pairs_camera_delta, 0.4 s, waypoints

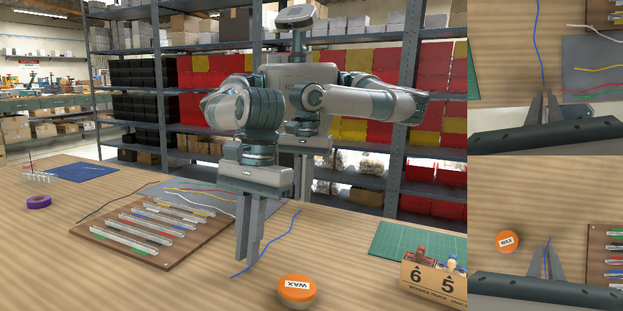R 24 177 584, -8 99 13, -79 -14 60, 13. L 182 107 860, 1 97 24, -90 -10 43, 13. Camera 350, -1 -97 -25

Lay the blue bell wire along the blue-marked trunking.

R: position x=+8 y=+17 z=+18 rotation rx=+3.7 ry=+2.2 rz=-2.1 | L: position x=-7 y=+26 z=-12 rotation rx=+0.1 ry=+2.5 rz=+0.6
